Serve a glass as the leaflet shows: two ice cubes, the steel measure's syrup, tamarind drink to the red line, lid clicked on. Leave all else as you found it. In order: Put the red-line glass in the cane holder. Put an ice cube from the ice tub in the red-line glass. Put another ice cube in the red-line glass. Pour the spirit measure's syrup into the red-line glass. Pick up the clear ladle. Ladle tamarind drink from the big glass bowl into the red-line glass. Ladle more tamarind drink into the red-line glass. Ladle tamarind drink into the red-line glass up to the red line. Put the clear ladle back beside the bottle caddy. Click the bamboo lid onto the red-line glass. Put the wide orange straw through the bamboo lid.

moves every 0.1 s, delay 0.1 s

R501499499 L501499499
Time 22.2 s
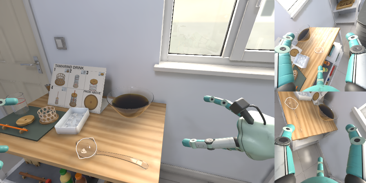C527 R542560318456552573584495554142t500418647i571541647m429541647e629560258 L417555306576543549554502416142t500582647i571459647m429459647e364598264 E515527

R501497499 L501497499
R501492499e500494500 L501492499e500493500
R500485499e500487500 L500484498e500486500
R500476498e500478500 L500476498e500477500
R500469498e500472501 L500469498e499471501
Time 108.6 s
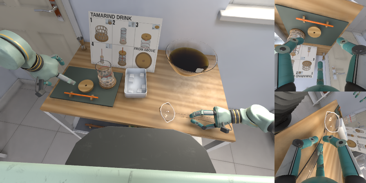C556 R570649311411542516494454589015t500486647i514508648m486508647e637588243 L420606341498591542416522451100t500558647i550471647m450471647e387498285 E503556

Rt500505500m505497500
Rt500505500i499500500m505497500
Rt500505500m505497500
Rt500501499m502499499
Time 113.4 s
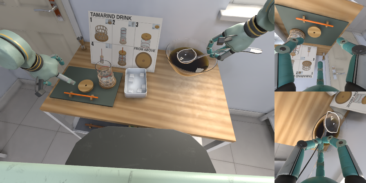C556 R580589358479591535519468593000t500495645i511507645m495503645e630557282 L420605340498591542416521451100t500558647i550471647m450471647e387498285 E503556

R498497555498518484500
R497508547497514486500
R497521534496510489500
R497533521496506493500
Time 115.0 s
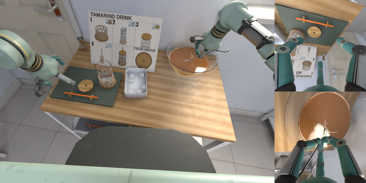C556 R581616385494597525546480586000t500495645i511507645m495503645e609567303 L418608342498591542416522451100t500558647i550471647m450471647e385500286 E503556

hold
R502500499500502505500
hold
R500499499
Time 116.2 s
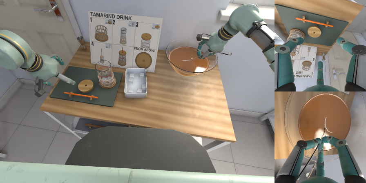C556 R585615382482595525553488584000t500495645i512507645m495503645e613566299 L420605340498591542416522451100t500558647i550471647m450471647e387498284 E503556

R501496498
R501494498
R500491498
R500488499
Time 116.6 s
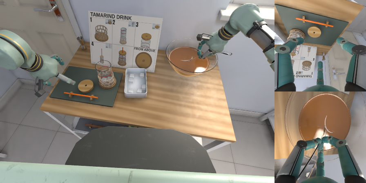C556 R585615382482595525553488584000t500495645i512507645m495503645e613566299 L420605340498591542416522451100t500558647i550471647m450471647e387498284 E503556

R500484499
R500481499
R500479498
R500478498
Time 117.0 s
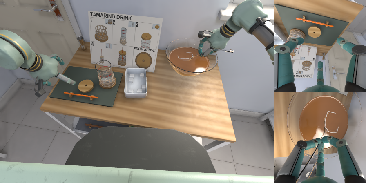C556 R585611382482595525553488584000t500495645i511507645m495503645e613564299 L420605340498591542416522451100t500558647i550471647m450471647e387498284 E503556

R501477497501500501500
R502478495504500502500
R503479493507500504500t500521486i473484479m527484476
R504481490511499506500t500524482i470482474m530482471
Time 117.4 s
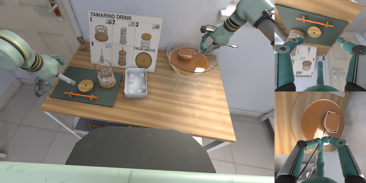C556 R586605382481595526553488584000t500495645i511507645m495503645e614561299 L420605340498591542416522451100t500558647i550471647m450471647e387498284 E503556

R504485488513499508500t500527480i467481470m532481467
R500488486515499510500t500528478i466480468m534480465
R495490486515498510500
R485492486514497508500
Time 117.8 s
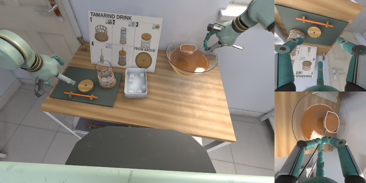C556 R586600379475589537554481582000t500495645i511507645m495503645e622562291 L420605340498591542416522451100t500558647i550471647m450471647e387498284 E503556

R476493487511495507500
R465494488507494505500
R458495489504493503500
R451495489502492502500
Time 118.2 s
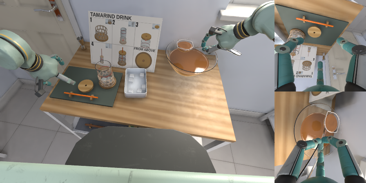C556 R580598376466582547552475581000t500495645i511507645m495503645e626566285 L420605340498591542415521451100t500558647i550471647m450471647e387498284 E503556

R448496490501491501500
R447496490501491501500
R446496490501491501500
R446496490501491500500
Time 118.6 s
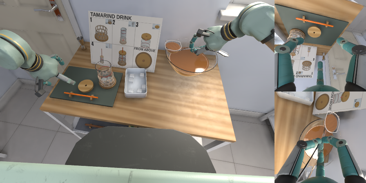C556 R565597373461580545545474585000t500495645i511507645m495503645e623568288 L420605340498591542416521451100t500558647i550471647m450471647e387498284 E503556

R446496490501491500500
R445496490500491500500
R446496490500491501500e472504524
R445496490500491501500e470505524
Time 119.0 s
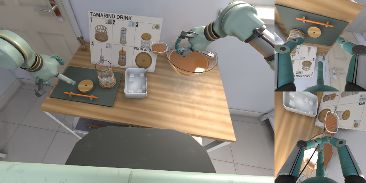C556 R548596371457580541537474589000t500495645i511507645m495503645e617568295 L420605340498591542416521451100t500558647i550471647m450471647e387498284 E503556

R445496490501491501500e469506523
R445496491501491500500
R445496491501491500500
R445496491500491501500
